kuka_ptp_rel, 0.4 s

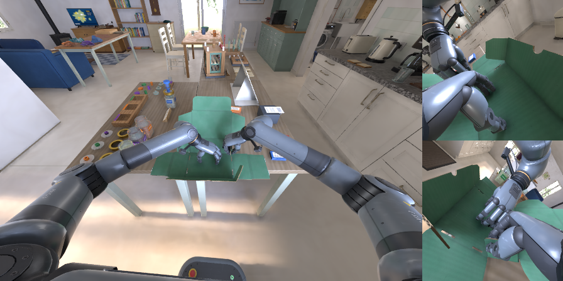R joints 47 44 -51 94 78 -59 -39, 595 -62 873, 13 -3 -99, 12 99 -2, 0, tips 17 38 123, 24 53 124, 6 54 125, -13 54 122. L joints 45 41 -52 92 85 -61 -43, 557 47 839, -1 -1 -100, -5 100 -1, 66, tips 17 -4 124, 27 -86 125, 6 -87 124, -16 -86 121. Torso joints 664. Base. Head 4 45. Camera 127 6 1421, 70 5 -71, 7 -100 0

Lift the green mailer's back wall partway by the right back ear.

R: PTP_REL {A1 0.13, A2 -0.21, A3 -0.01, A4 -0.30, A5 0.00, A6 -0.06, A7 -0.08}
R: GRIP(6.6)
R: SET_thumb({thumb_x -0.4, thumb_y -4.8, thumb_z 0.5})
R: SET_index({index_x 0.2, index_y 4.7, index_z 0.2})
R: SET_middle({middle_x 0.0, middle_y 5.1, middle_z 0.5})
R: SET_ring({ring_x -0.2, ring_y 5.5, ring_z 1.4})
L: PTP_REL {A1 0.00, A2 -0.03, A3 0.02, A4 -0.13, A5 0.08, A6 -0.02, A7 -0.12}
L: GRIP(50.5)
L: SET_thumb({thumb_x 0.0, thumb_y -3.3, thumb_z -0.5})
